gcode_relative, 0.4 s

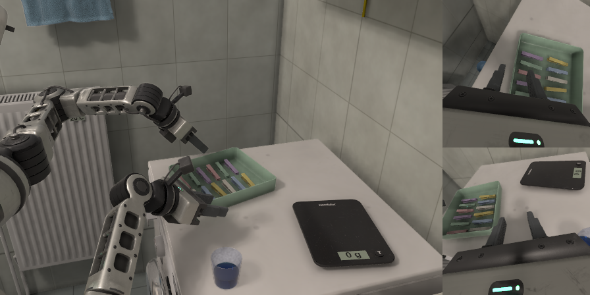R 438 274 84, 63 61 -48, 70 -72 0, 45. L 347 546 82, 50 41 -76, 64 -77 0, 45. Camera 568 -461 625, -14 87 -47, 99 16 0

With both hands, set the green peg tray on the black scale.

T1 G91 G1 X0.3 Y0.2 Z0.1
T2 G91 G1 X10.3 Y10.0 Z-40.7 A0.0 B0.0 C0.0 S20.9
